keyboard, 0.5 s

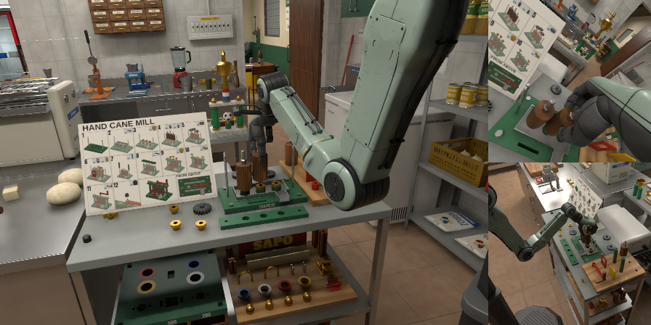R 31 383 967, 0 100 -1, -15 1 99, 41, tips 19 25 149, 31 85 150, 8 86 150, -14 52 67. Camera 515, -2 39 92, 100 5 0

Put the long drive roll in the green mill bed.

> a1 f4 w2 e1 l1 x15
